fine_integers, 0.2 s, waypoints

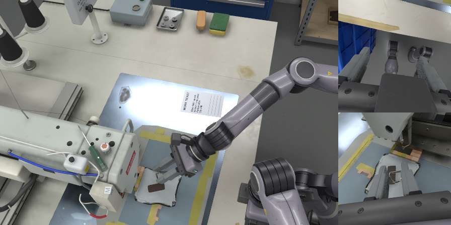R 658 124 63, 68 47 -56, 56 -83 -1, 27. L 399 195 173, 0 0 -100, 0 -100 0, 94. Camera 479 442 936, 20 -51 -84, -96 -28 -7
65777,12369,6272,-24428,-7434,-12858,2684,39852,19501,17302,-31412,-6,1,9400

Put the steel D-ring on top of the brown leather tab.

66456,14699,4966,-24396,-7465,-12971,1775,39846,19504,17325,-31418,-4,2,9400
